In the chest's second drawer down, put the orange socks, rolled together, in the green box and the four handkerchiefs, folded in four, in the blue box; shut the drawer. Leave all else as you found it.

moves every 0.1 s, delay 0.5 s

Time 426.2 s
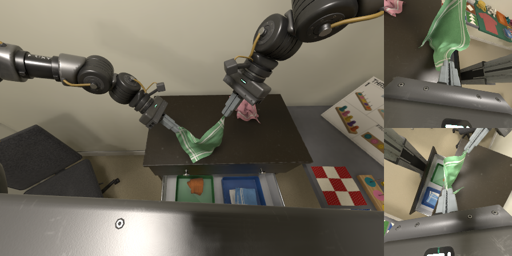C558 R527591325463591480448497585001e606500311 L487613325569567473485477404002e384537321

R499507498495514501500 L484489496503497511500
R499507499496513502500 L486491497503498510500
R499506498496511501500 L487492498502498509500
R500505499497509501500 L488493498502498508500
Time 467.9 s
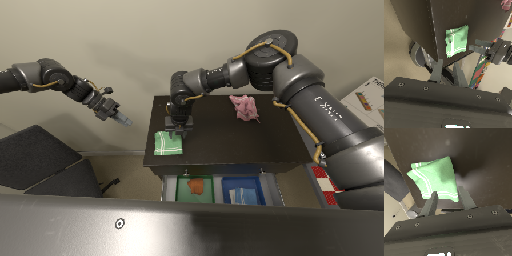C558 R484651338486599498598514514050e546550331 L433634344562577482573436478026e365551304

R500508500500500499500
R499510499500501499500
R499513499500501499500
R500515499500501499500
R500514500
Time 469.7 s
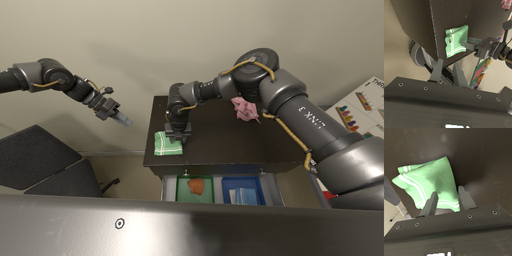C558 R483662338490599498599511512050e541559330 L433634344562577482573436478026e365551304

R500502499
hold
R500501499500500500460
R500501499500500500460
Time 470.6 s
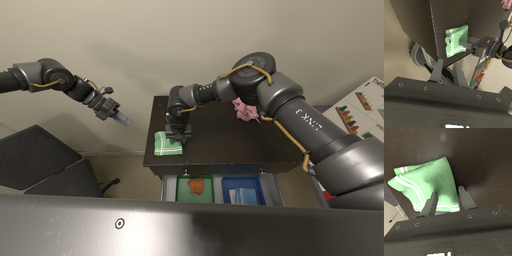C558 R484665338490599499599510512048e541561329 L433634344562577482573436478026e365551304

R500501500500500500490
R500500500500500500492
R500501500500500500493
R500501500500500500494
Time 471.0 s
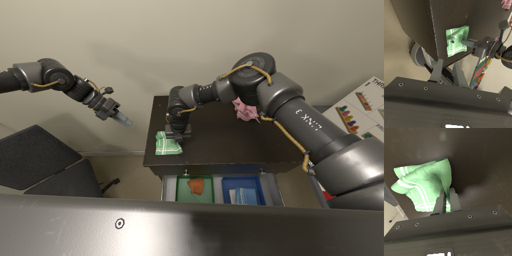C558 R483665338490599499599510512023e541561329 L433634344562577482573436478026e365551304

R500501500500500500494
R500501499500500500495
R500501499500500500495
R500501500500500500495
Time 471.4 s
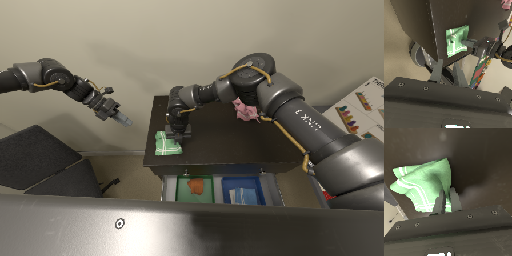C558 R483665338490599499599510512011e541562329 L433634344562577482573436478026e365551304

hold
hold
hold
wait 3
R500497500
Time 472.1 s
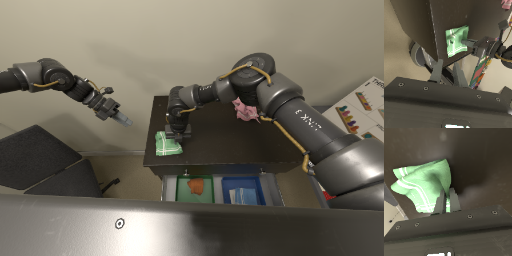C558 R483665338490599499599510512009e541562329 L433634344562577482573436478026e365551304

R500493500500500501500
R499489500
R498487499500500502500
R498484500
R498483500500501502500
R497482500499501502500
R497482499499500503500
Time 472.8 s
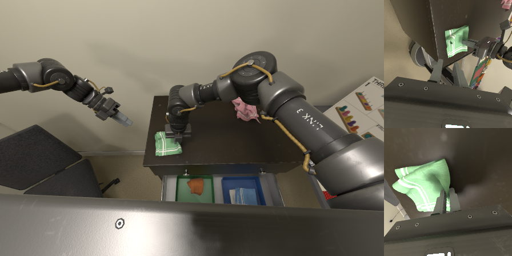C558 R483663338489599499599511512009e542560329 L433634344562577482573436478026e365551304

R496481499500501503500
R494480498500502504500
R492477498500503505500
R491476497500503505500
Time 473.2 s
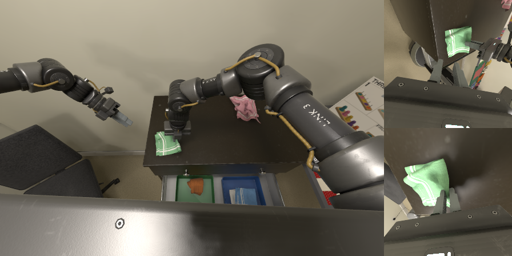C558 R482657338486599499598514511009e544556331 L433634344562577482573436478026e365551304

R493478496501503505500
R495479496502502505500
R499481494502502505500
R503482493502502505500
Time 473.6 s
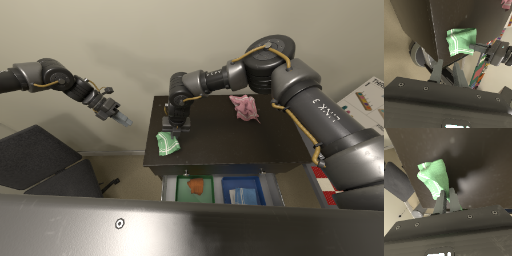C558 R480648337481598499598519509009e547552332 L433634344562577482573436478026e365551304

R505483491502502505500
R506484491502501504500e515487501
R505486491502501503500e513490501
R505489493501501503500e512493501
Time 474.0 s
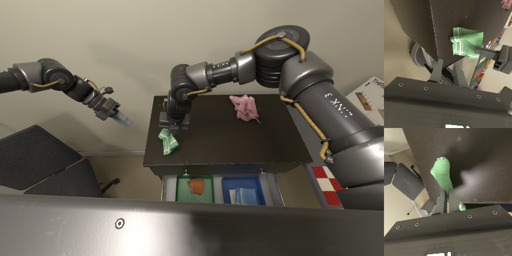C558 R478640336474597502596526506007e552547332 L433634344562576482573436478026e365551304

R502493496
L500501499
hold
hold
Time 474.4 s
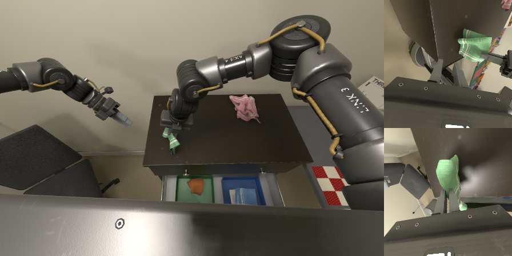C558 R480633332468595505595531505007e558543333 L433633344562577482573436478026e365551304

hold
hold
hold
hold
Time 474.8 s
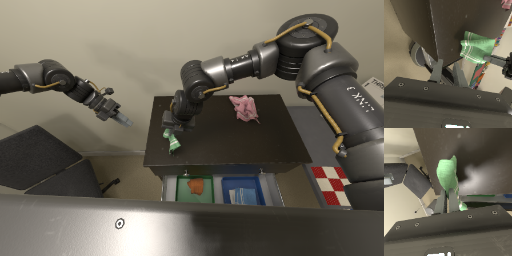C558 R480633331467594505594533504007e560544333 L433635344562577482573436478026e365552304

hold
hold
hold
hold
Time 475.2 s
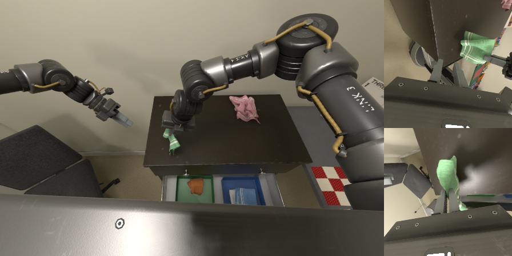C558 R480633331467594505594533504007e560544333 L433635344562577482573436478026e365552304

hold
hold
hold
hold
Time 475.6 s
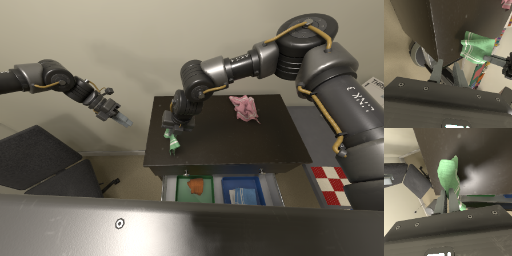C558 R480633331467594505594533504007e560544333 L433635344562577482573436478026e365552304

R504500493501500501500
R508499485501500502500
R513498477501500503500
R515497474501499504500
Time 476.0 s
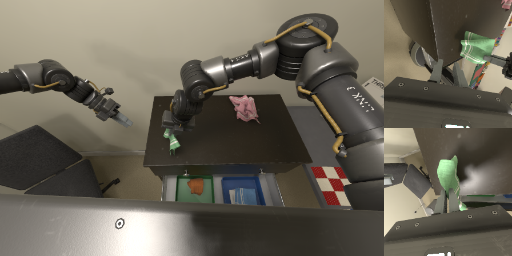C558 R480633331467594505594533504007e560544333 L433635344562577482573436478026e365552304

R517498470502499505500
R517498468502500505500
R518499467501500504500
R518499468501499504500e512503500
R518501467501499504500
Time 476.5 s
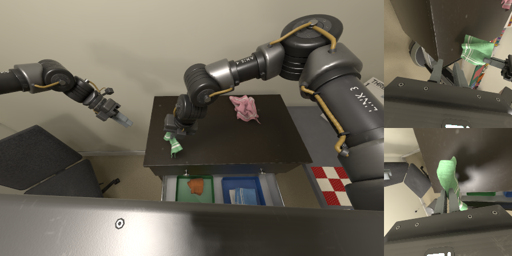C558 R484633325464593507593535505007e565544334 L433635344562576482573436478026e365552304

R518503466500500505500
R519508464499500505500
R520513464500499504500
R520518465500499504500
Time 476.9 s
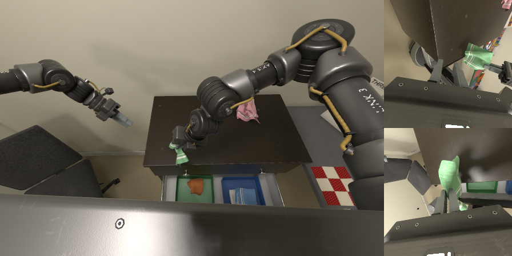C558 R491632313458591509591541506007e571546334 L433635344562577482573436478026e365552304

R519520468500499504500
R517522475
R516524483500500502500
R514528490500500500500
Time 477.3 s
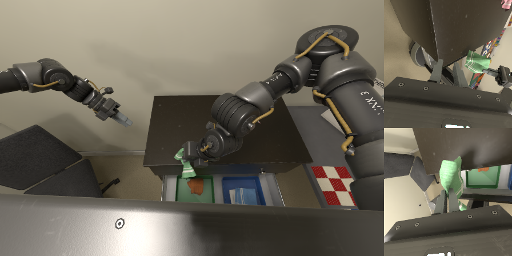C558 R498633299452588509588547507007e575553333 L433634344562577482573436478026e365551304

R514533493501500499500e534548477
R511536496501500498500
R510540497501500498500
R509542497501500498500
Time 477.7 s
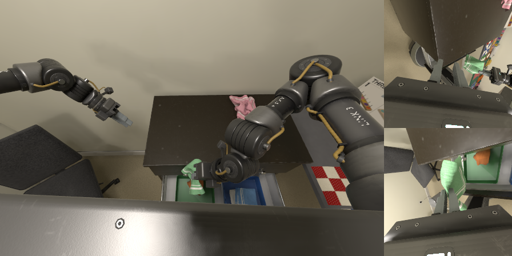C558 R505641288448585508586551508007e583570330 L433634344562577482573436478026e365551304

R511543497502501498500
R512541498502501498500
R514539499502501498500
R517534500501500497500e524518468
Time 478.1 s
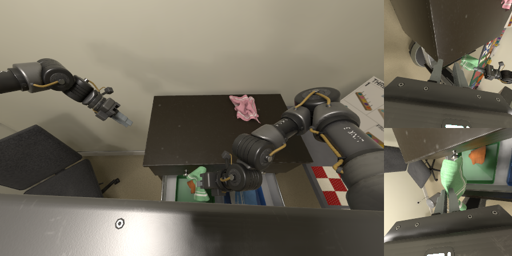C558 R510654285450586509586550508007e597590319 L433634344562577482573436478026e365551304

R521532499501500496500e520510475
R525529500501501495500e519505479
R530529499501501495500e520504478
R535528499501501494500
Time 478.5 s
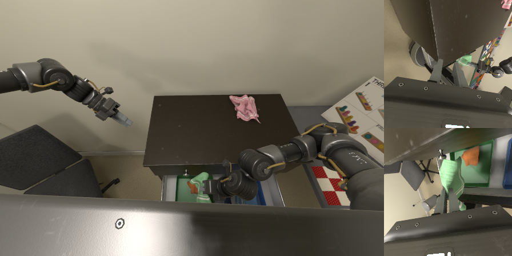C558 R514671284452587511588547509007e610606302 L433634344562577482573436478026e365551304

R538527498501501493500
R538525499501501493500
R537524499500501493500
R535524499501502492500
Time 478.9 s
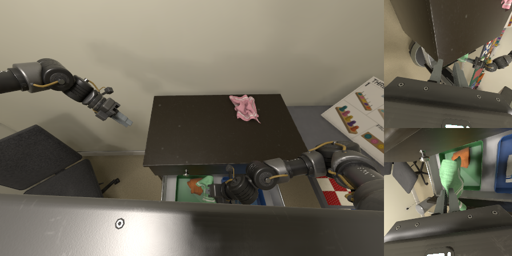C558 R523684284458590512591541508007e618609293 L433634344562577482573436478026e365551304

R532522499501502492500
R527520499500501493500e504499495
R525519500499501494500e502498499
R521519500499501494500
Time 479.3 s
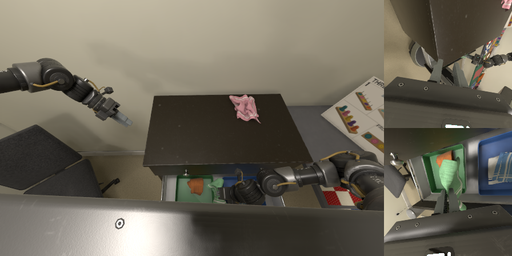C558 R540696284467594514594532508007e625608286 L433633344562577482573436478026e365551304

R520519500499501493500
R518517501498501493500
R518516501498501493500
R517515502498501494500
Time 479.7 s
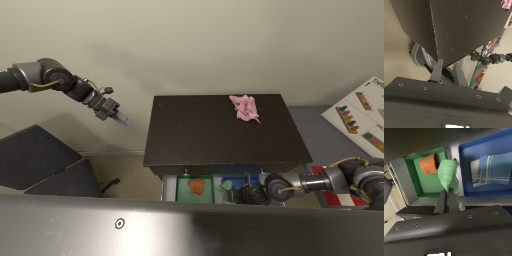C558 R550703284476596515597523506007e628608283 L433634344562577482573436478026e365551304

R515514502499501495500
R512512502499500496500
R510509501499500496500
R506505500
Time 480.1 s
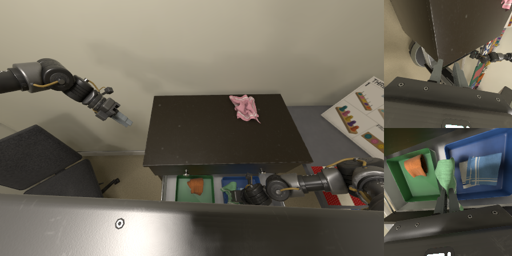C558 R558711284485598513599515504007e627609283 L433634344562577482573436478026e365551304

hold
hold
hold
hold
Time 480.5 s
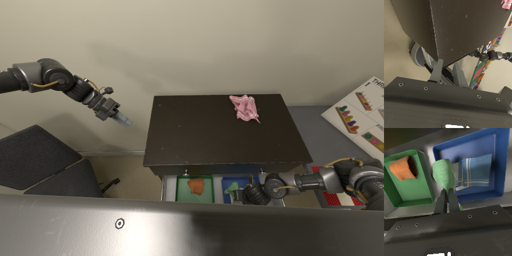C558 R564716285492599511600508504007e625610283 L433634344562577482573436478026e365551304

hold
hold
hold
hold
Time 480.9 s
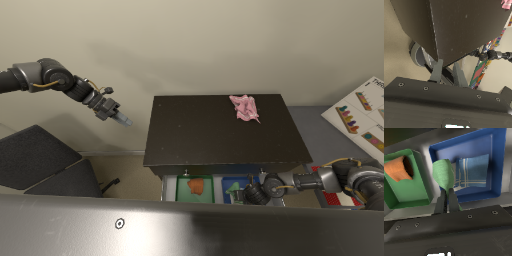C558 R565717285493599511600507503007e625610283 L433634344562577482573436478026e365551304

hold
hold
hold
R500504500
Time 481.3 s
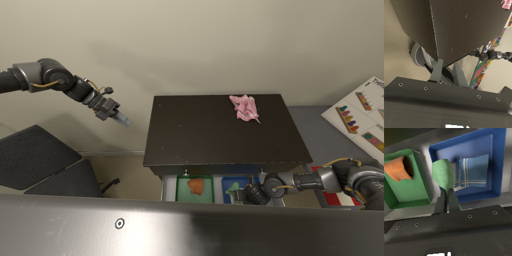C558 R565717285493599511600507503007e625610283 L433634344562577482573436478026e365551304

R501509500
R501513500
R502515500
R502515500501500500500
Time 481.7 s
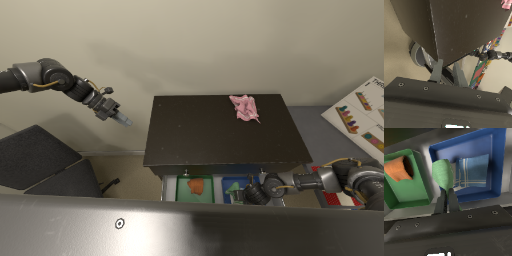C558 R565717285493599511600507503007e625610283 L433634344562577482573436478026e365551304

R503513499501500501500
R506511499502500502500
R509510500502500502500
R511509499502500503500
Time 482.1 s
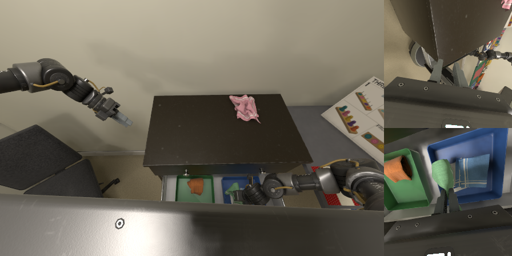C558 R565721285493599511600507503007e623612283 L433634344562577482573436478026e365551304

R512509500502500504500
R513510499502499503500
R512511499502499503500
R512511499
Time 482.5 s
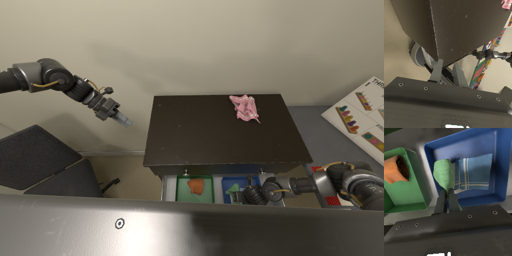C558 R568726285491599513600509503007e624614280 L433634344562577482573436478026e365551304

R512511499501500503500
R512511500
R513511499501500502500
R512511500501500502500
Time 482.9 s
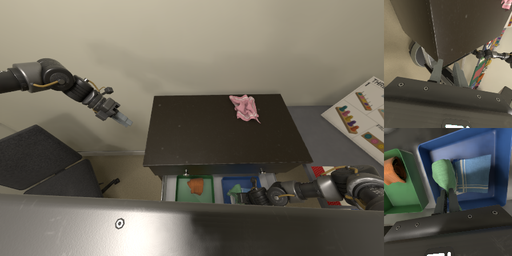C558 R572730285487598515599512504007e625614277 L433634344562577482573436478026e365551304

R513511499500499503500
R512511499499499503500
R513511500498499503500e498501501
R513511500497499503500e496502502
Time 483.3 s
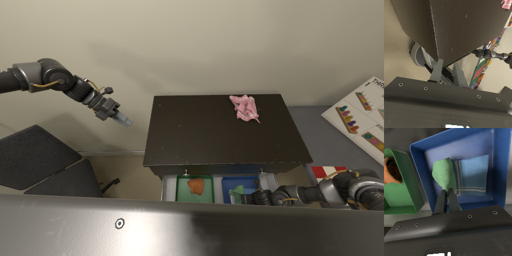C558 R576734285484597516599516505007e626615275 L433634344562577482573436478026e365551304

R514511501497499503500e496502502
R513511501497499503500
R512510501497499503500
R511509501497499503500
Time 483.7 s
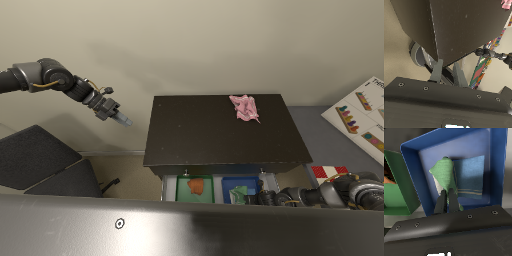C558 R582739284480597515598520505007e626616274 L433634344562577482573436478026e365551304

R509509501497499502500
R508509501497499501500
R508508500497499501500
R508507500498499501500
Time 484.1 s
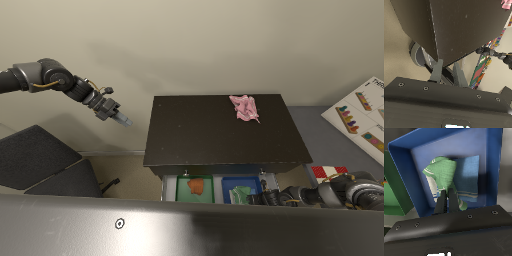C558 R587743285476596511597524506007e624617274 L433634344562577482573436478026e365551304

R506507500498499502500
R505506501498499501500
R504505501
R503502501499500500500
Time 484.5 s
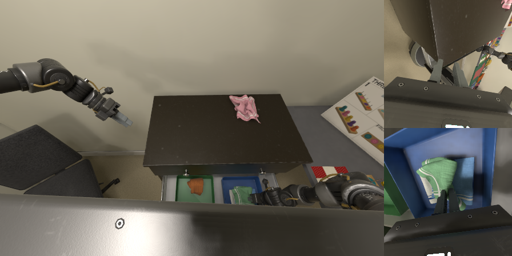C558 R591747285473596506596527506007e622619274 L433634344562577482573436478026e365551304

R501501500
hold
hold
hold
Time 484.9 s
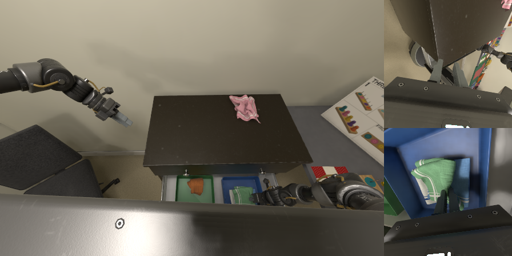C558 R593750286471596504596529507007e619621274 L433634344562577482573436478026e365551304

R500500500500500500519
hold
hold
hold
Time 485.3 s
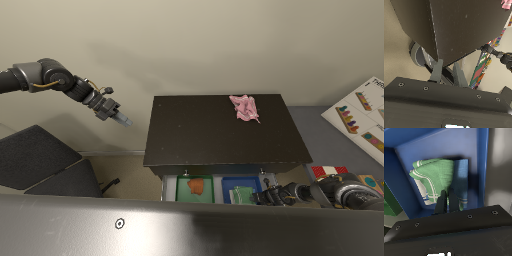C558 R593750286471596503596529506007e619621274 L433634344562577482573436478026e365551304

hold
hold
hold
hold
hold
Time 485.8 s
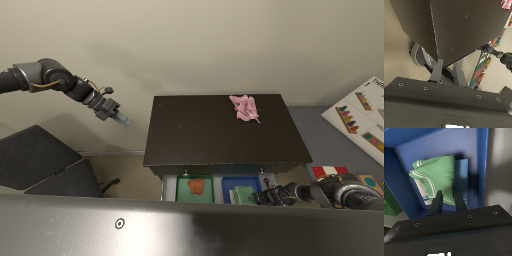C558 R593750286471596503596529506026e619621274 L433634344562577482573436478026e365551304

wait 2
R501498499
R502496499
R503494500
R504493500
R505491500
R505489499501500500503
R506480496502502500500
R508470492504504500504
R509460490506506500500
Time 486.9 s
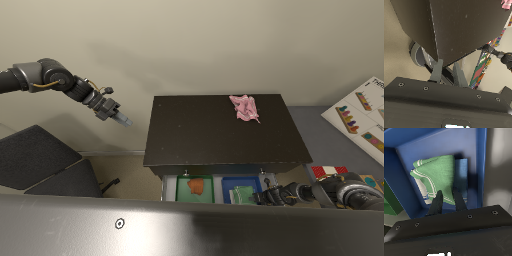C558 R594748286471596503596529506026e621619274 L433634344562577482573436478026e365551304

R509455488508508500500
R509455491507509501500
R509456493506509502500
R508460496505508503500e525469484
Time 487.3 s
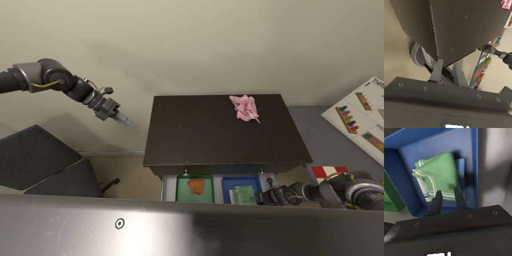C558 R596742284471596505596528505031e630612273 L433634344562577482573436478026e365551304

R508462496504508504500
R507468497503507504500
R506475497502505503500
R504485499502503501500
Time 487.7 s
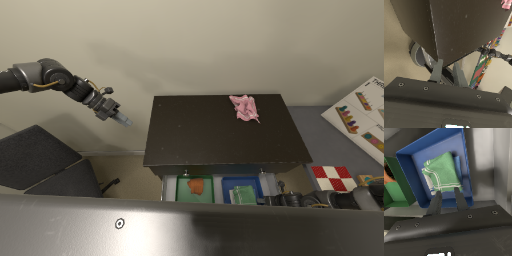C558 R600723281472594518596529496030e644599265 L433634344562577482573436478026e365551304

hold
hold
hold
hold
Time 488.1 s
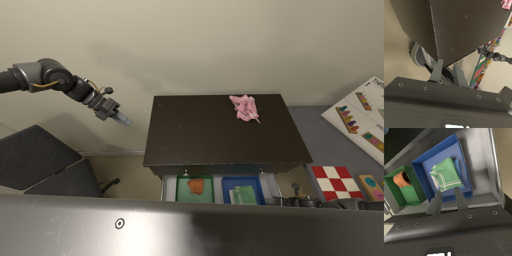C558 R603711279470592525594533489030e651588259 L433634344562577482573436478026e365551304

R502490500500501501500
R506478501500503502500
R510467503500504502500
R511461504500505502500
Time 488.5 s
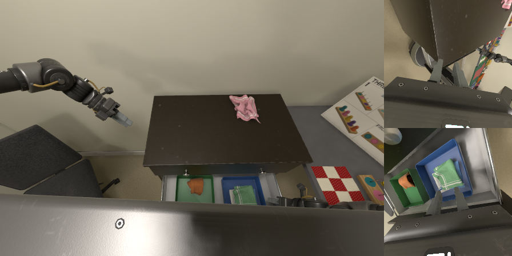C558 R604708279471592526594533488030e652587258 L433634344562577482573436478026e365551304

R513455505500506503500
R513452505500507504500
R513451506500507504500
R511451506500508504500
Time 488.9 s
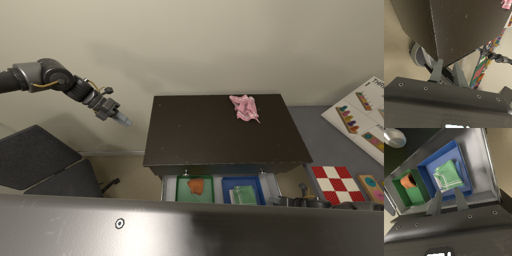C558 R605703279470591527593535486030e655581255 L433634344562577482573436478026e365551304

R509454508500509504500
R506459509499509504500
R503463513495507503500
R500466517490505502500
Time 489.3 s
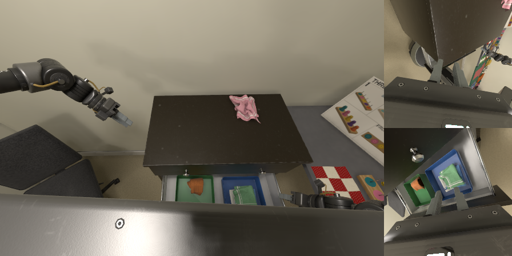C558 R610685281469590530590538478030e661565246 L433634344562577482573436478026e365551304

R498467526485504501500
R497469534482504501500
R496471541481504501500
R495473546480504500500
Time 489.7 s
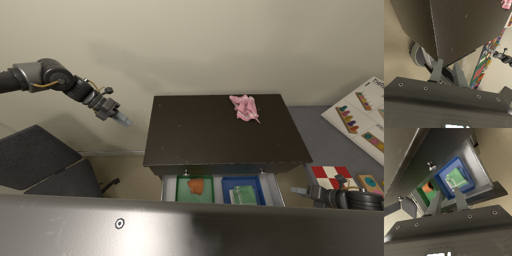C558 R613667285468589533584542467030e662553236 L433634344562577482573436478026e365551304

R494479548480504500500e490516570
R492485548482504500500
R491491549488505497500
R489497549494507494500
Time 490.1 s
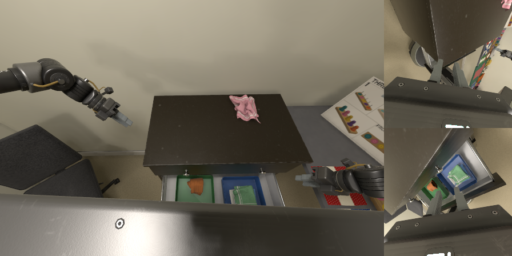C558 R613654295468593516581536454030e662554243 L433634344562577482573436478026e365551304

R487501551499508492500
R485502553501508491500e475501551
R483502556502508491500e471497552
R482502556502508491500e467491553
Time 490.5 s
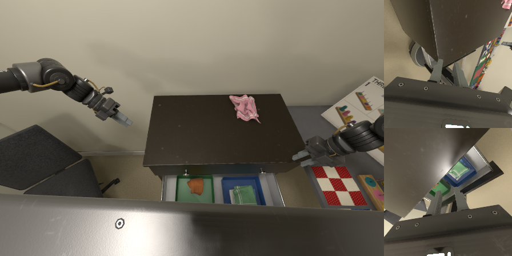C558 R610646316469595494578521441030e657559269 L433634344562577482573436478026e365551304

R482503552501507492500e465492548
R483502549502507493500e465495543
R486503543502506494500
R489505536502506494500
